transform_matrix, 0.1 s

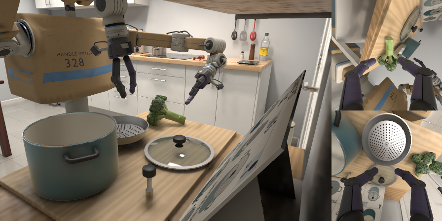R 424 -134 173, 16 4 -99, -26 97 0, 38, tips 0 -28 146, 0 26 146. L 477 169 91, -10 -85 -51, 48 -50 72, 51, tips 0 34 146, 0 -34 146. Base. Camera 871 -644 341, -50 80 -32, 85 53 2
right matrix: -0.953 -0.256 0.164 0.424 -0.253 0.967 0.041 -0.134 -0.169 -0.002 -0.986 0.173; gripper: 0.038; thumb: 0.000 -0.028 0.146; index: 0.000 0.026 0.146
left matrix: 0.873 0.477 -0.105 0.477 0.170 -0.497 -0.851 0.169 -0.458 0.725 -0.515 0.091; gripper: 0.051; thumb: 0.000 0.034 0.146; index: 0.000 -0.034 0.146
base: 0.000 0.000 0.000

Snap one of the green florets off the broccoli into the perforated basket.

right matrix: -0.952 -0.257 0.169 0.423 -0.253 0.966 0.045 -0.134 -0.175 0.000 -0.985 0.174; gripper: 0.039; thumb: 0.000 -0.029 0.146; index: 0.000 0.028 0.146
left matrix: 0.858 0.480 -0.182 0.494 0.191 -0.627 -0.755 0.143 -0.477 0.613 -0.630 0.090; thumb: 0.000 0.034 0.145
